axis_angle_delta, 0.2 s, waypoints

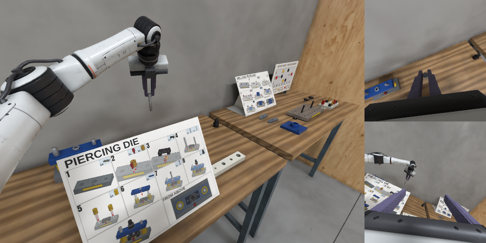R 371 -129 1395, 67 74 -7, 69 -59 42, 128. L 654 467 1194, 37 38 -85, 71 -70 0, 17. Base. Head 28 28. Camera 151 43 1398, 78 41 -47, 47 -88 0

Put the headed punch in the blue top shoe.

right position: 0.0 0.0 0.0
left position: -3.2 4.5 0.1; rotation: -0.01 0.00 1.00 7.0; gripper: 0.0
base: 0.0 0.0 0.0
